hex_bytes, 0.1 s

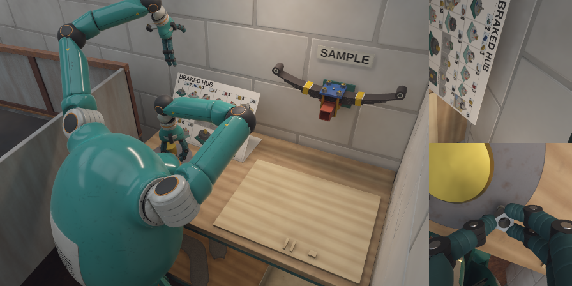R -177 871 1058, 8 100 1, 99 -8 7, 8, tips 0 -12 145, 12 13 146, -12 13 146. L -169 571 1396, 28 87 40, 25 -47 84, 126, tips 0 86 138, 12 -85 140, -12 -86 139. Base. Camera 1010, -2 61 79, 100 4 0

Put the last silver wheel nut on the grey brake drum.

8027FC83B800800800FFF800800800800800800800800800800800800800800800000800800800800800800800800800800800800
